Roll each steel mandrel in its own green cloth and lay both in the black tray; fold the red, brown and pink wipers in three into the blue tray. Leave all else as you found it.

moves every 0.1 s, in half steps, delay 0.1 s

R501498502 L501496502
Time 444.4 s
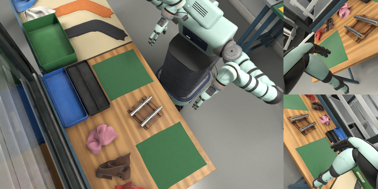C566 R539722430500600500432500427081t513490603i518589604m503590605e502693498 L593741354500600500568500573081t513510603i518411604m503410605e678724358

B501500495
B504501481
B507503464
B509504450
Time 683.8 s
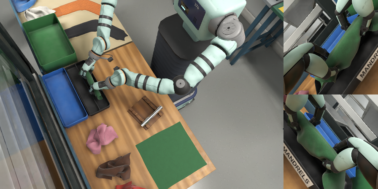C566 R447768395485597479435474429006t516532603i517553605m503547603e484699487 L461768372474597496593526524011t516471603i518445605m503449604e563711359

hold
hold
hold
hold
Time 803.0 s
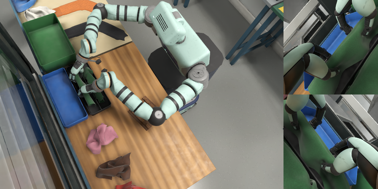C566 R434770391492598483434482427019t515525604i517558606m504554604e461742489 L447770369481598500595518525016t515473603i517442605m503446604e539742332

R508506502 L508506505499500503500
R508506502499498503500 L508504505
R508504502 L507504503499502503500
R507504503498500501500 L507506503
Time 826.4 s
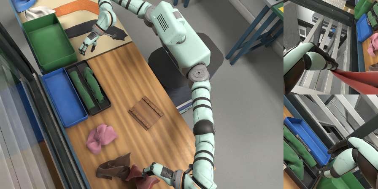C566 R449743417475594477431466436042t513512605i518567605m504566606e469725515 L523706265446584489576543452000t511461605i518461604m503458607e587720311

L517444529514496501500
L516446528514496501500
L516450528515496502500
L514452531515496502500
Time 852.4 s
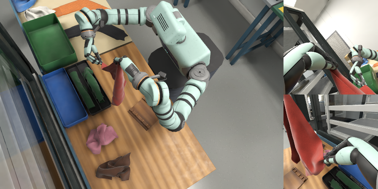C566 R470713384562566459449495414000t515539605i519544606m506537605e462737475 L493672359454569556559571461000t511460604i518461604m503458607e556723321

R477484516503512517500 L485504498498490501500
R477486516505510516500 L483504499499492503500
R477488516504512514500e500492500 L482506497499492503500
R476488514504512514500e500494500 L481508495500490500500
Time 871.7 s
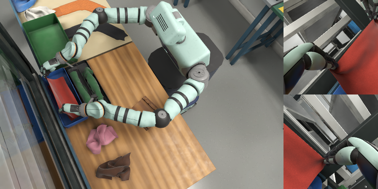C566 R396755386453584474427446458000t515538605i519544606m505536604e461739477 L424758339438579504579561506000t512460604i518461604m503459607e543736328

R500512500 L500512500
R503510501 L505512501
R505508501 L507510503
R505506501 L507506503
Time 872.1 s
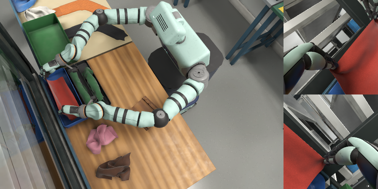C566 R395759386452584474427446458000t515538605i519544606m505536604e461740477 L423761339438579504579561506000t512460604i518461604m503459607e542738329

R504504502 L507506503
hold
R504498502
hold
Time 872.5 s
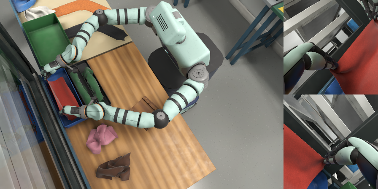C566 R395760386452584474427446458000t515538605i519544606m505536604e461741477 L424763339438579504579561506000t512460604i518461604m503459607e543740328

hold
hold
hold
L505498504
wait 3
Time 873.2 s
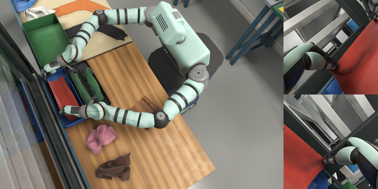C566 R395761386452584474427446458000t515538605i519544606m505536604e461741477 L424763339438579504579561506000t512460604i518461604m503459607e543740328

R504498502 L507498503
R507500503499500498500 L508500505502500499500
R510502506 L510502506
R511504507502500499500 L511502507499498498500
R514506508502500499500 L513506506500498496500
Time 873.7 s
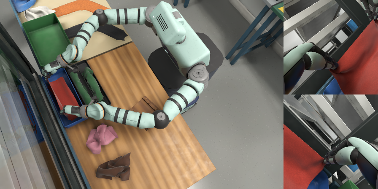C566 R396761386453584473427446459000t515538605i519544606m505536604e461742478 L425764340439579504579561507000t511460604i518461604m503459607e543741328

R514506508501500497500 L513506506500498496500
R517508509501500497500 L514506508500498496500
R515508510501500497500 L514506508
R515508510502500496500 L516504507500498496500
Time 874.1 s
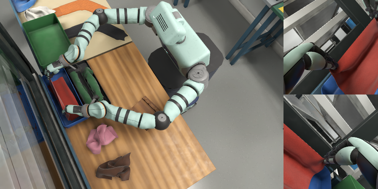C566 R399764388454585474426447458000t515538605i519544606m505536604e461743480 L427766341441581503581559508000t512460604i518461604m503459607e544742327

R516506507 L515506510
R516506507501500497500 L514506508498498497500
R515506510501500497500 L514506508500498496500
R515506510502500496500 L514504508
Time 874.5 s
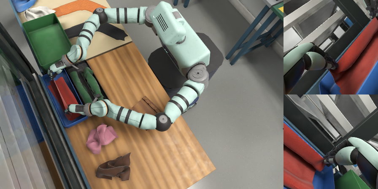C566 R402766389456586475425449458000t515538605i519544606m505536604e461744482 L429767343443582502582556509000t512460604i518461604m503459607e546743326

R515508510 L515504510501498497500
R517508509501500497500 L516504507500498496500
R517506509502500496500 L516504507500498496500
R515504510e499496503 L514504508
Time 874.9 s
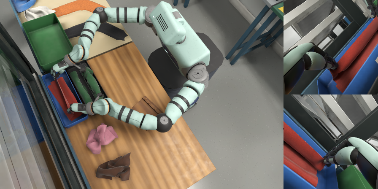C566 R405768391458587476424451457000t515538605i519544606m505536604e461744485 L432769344445584501583554510000t512460604i518461604m503459607e547743325

R515504510501500497500 L515504510500498496500
R517504509502500496500 L515504510
R517504509 L514502508498498497500
R514504508501500497500 L513502506
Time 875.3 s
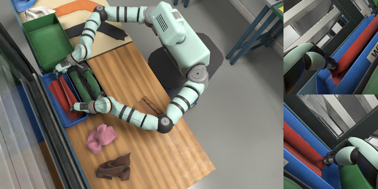C566 R408770393460589477423454456000t515538605i519544606m505536604e461744487 L435771346448585500585552511000t512460604i518461604m503459607e548744324

R513504506501500497500 L513502506501500497500
R510502506 L510500506501500497500
R508500505502500499500 L508498505
hold
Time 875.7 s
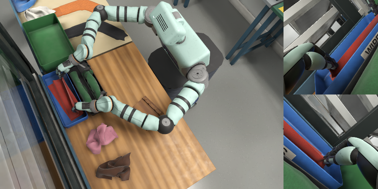C566 R410772394461590478422455456000t515538605i519544606m505536604e461744488 L437772347449586500586550511000t512460604i518461604m503459607e549744323

L503498501
R503496501
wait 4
L502496499
hold
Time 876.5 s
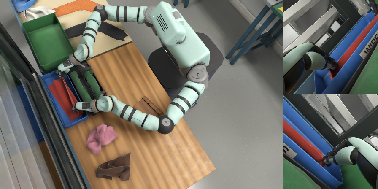C566 R411772395462590478422456456000t515538605i519544606m505536604e461744489 L437772347450586499586550511000t512460604i518461604m503459607e549744323

hold
hold
R500494500 L502494499
R496492498 L498492497
R492490495499500503500 L494490494499500503500
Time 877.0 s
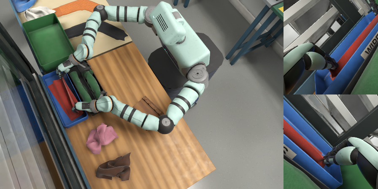C566 R410772394462590478422456456000t515538605i519544606m505536604e461744488 L437772347450586499586550511000t512460604i518461604m503459607e549744323

R490488494498500504500 L491490493
R486486492498500504500 L489488493500502504500e489494509
R485484490498500504500 L488486491499502505500
R486482492498500504500 L488486491499502505500
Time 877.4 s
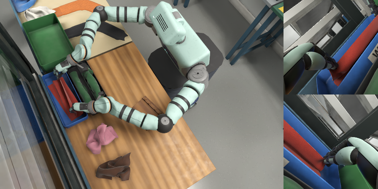C566 R407770393460589477423454456000t515538605i519544606m505536604e461744486 L434770345447585500585552510000t512460604i518461604m503459607e548743324

R486482492498500504500 L489486493500502504500
R483482491498500504500 L489486493500502504500
R483482491498500504500 L489486493500500504500
R486480492499500505500 L489486493500500504500
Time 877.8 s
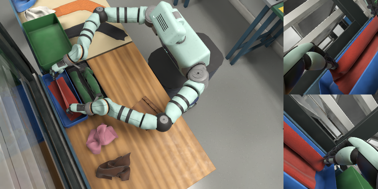C566 R403767390458587476424451457000t515538605i519544606m505536604e461743484 L430767343445583501583555509000t512460604i518461604m503459607e546742325

R486480492 L490486492500502504500
R485480490498500504500 L491486493500502504500
R485480490 L492486495500500504500
R488480491 L491486493500500504500
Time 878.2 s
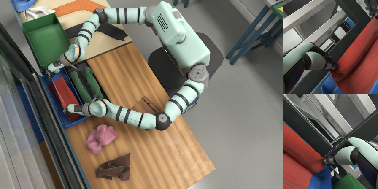C566 R399763388456586475425449458000t515538605i519544606m505536604e461742481 L427765341442582502581557509000t512460604i518461604m503459607e545741326

R489480493499500503500 L492486495500502504500
R489478493498500504500 L494486494500502504500
R489478493 L495486496
R489478493 L495486496499500503500
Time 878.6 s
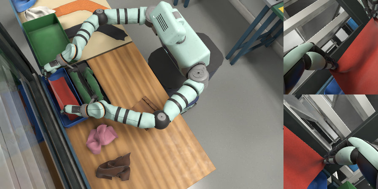C566 R396759386455585474426448458000t515538605i519544606m505536604e461741477 L425763340440580503580560508000t512460604i518461604m503459607e543740328

R490476494499500503500 L495484496499502503500
R492478495 L496486498
R494480494499500503500 L500488500
R497484495 L501490502501500502500
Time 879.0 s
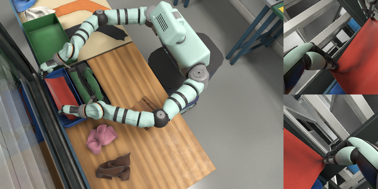C566 R393755384454585474427447458000t515538605i519544606m505536604e462739474 L423760339439579503579561507000t512460604i518461604m503459607e542738329

R499488498498500501500 L503492501
R501492502 L503496501
hold
hold
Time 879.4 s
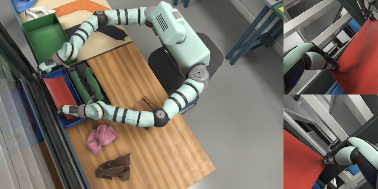C566 R392754384453584473427446458000t515538605i519544606m505536604e462738473 L423759338438579504579561507000t512460604i518461604m503459607e542738329

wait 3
L507498503
hold
hold
L505498504
hold
hold
R503494501
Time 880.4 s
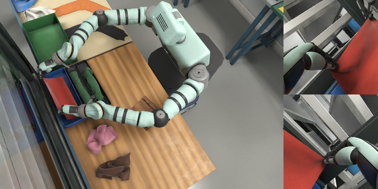C566 R392754384453584473427446458000t515538605i519544606m505536604e462738473 L423760339438579503579561507000t512460604i518461604m503459607e542738329

R503492501
R503490501 L507500503
R503490501 L505502504
R503488501e502492492 L505502504
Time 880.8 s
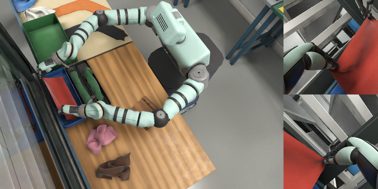C566 R392753383453584473427446458000t515538605i519544606m505536604e462738473 L423760339438579503579561507000t512460604i518461604m503459607e542738329

R503486501 L505502504
R503486501 L507500503
R504488500 L507500503
R504490500 L505500504
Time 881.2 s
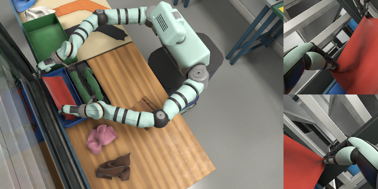C566 R392751383453584473427446458000t515538605i519544606m505536604e462736472 L423761339438579503579561507000t512460604i518461604m503459607e542739329

R503492501 L505500504
hold
hold
hold
R504500502 L503498501
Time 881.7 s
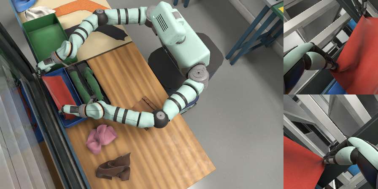C566 R392750383453584473427446458000t515538605i519544606m505536604e462736472 L423761339438579503579561507000t512460604i518461604m503459607e542740329

R502504503
R501506502 L502498499498500501500
R501510502 L502498499
R502514503 L502500499
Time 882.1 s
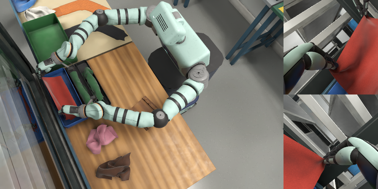C566 R392752383453584473427446458000t515538605i519544606m505536604e462736472 L423761339438578503578562507000t512460604i518461604m503459607e542740329

R502514503499500503500 L500500500
R502514503 L500500500
R502516503 L502500499
R504516502 L504502500
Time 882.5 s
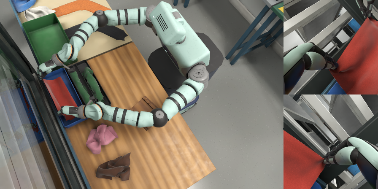C566 R392756383452584473428445458000t515538605i519544606m505536604e462739473 L422762338438578503578562507000t512460604i518461604m503459607e541740330

R505514504 L505504501
R506514506501500497500 L505506504499500498500
R509514507 L505506504
R510512506502500499500 L507506503501500497500
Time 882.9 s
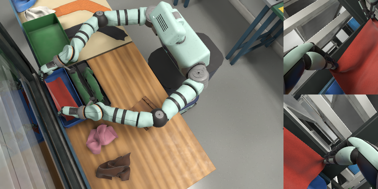C566 R392760384453584473427446458000t515538605i519544606m505536604e462741474 L422763338439579503579561507000t512460604i518461604m503459607e541740330

R511512507502500499500 L508506505
R512510509501500497500 L510506506501498497500
R514508508501500497500 L511506507
R517508509 L514504508498500497500
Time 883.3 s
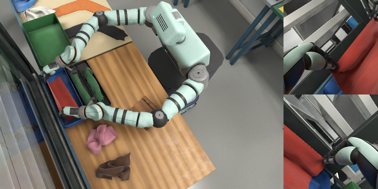C566 R394763385454585474426447458000t515538605i519544606m505536604e461743476 L423766339440580503580560508000t512460604i518461604m503459607e541741330

R516508511502500499500 L517506509498500497500
R516506511 L518506510500498496500
R518506510501500497500e500498507 L519506512500498496500
R518506510502502496500 L518504510
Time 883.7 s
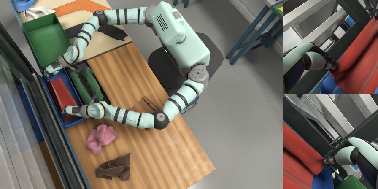C566 R397765387455586474426448457000t515538605i519544606m505536604e461744479 L426767340442582502582557508000t512460604i518461604m503459607e543742328

R517506509 L517504509499498498500
R517508509501500497500 L516504507500498496500
R515506510501500497500 L514502508500498496500
R515506510502500496500 L515502510500498496500
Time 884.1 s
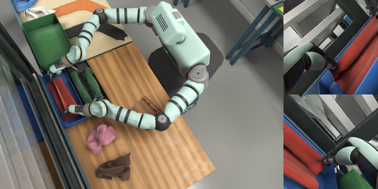C566 R401768389457587475424450457000t515538605i519544606m505536604e461744481 L429769342444583501583555509000t512460604i518461604m503459607e545743326

R515506510 L515504510e500496500
R517506509501500497500 L514504508500500496500e500496500
R518506510502500496500 L514504508500498496500
R518506510 L516504507
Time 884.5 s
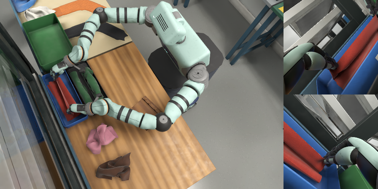C566 R404770391459588477423452457000t515538605i519544606m505536604e461744484 L431770344447585500584553509000t512460604i518461604m503459607e546743325

R517504509502500496500 L516502507501498497500
R514502508 L514502508500498496500
R513502506501500497500 L511502507
R510502506501500497500 L510502506499500498500
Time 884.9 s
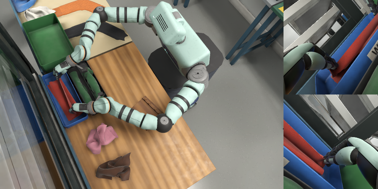C566 R407771393460589478422455456000t515538605i519544606m505536604e461744486 L434772345449586499585551511000t512460604i518461604m503459607e547744324

R508500505 L508500505499500498500
R507498503502500499500
hold
hold
